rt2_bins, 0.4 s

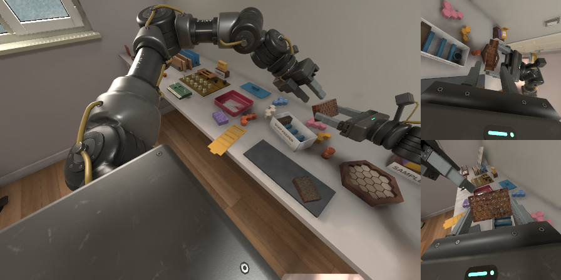R 651 117 211, 23 94 -23, 97 -24 0, 80. L 620 178 254, 48 -67 -57, -18 -71 68, 42. Base. Camera 101 61 521, 42 51 -75, 77 -64 0

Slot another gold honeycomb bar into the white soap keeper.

0 128 128 128 128 128 128 79 137 116 118 125 128 128 157 128 128 128
